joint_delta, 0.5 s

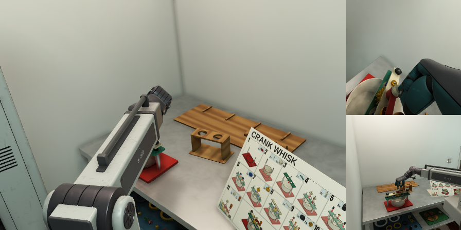R joints -44 91 56 47 -63 -69, 401 528 1040, 0 27 -96, -17 95 27, 0, tips 22 45 80, 18 50 119, 6 37 87, -9 31 78, -19 32 71. Torso joints 696. Base. Camera -44 -593 1701, 42 78 -47, 84 -53 -11

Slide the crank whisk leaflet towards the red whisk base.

R503538499484471528500t500500501i499500500m500500500r500500500l499500500 B500500500
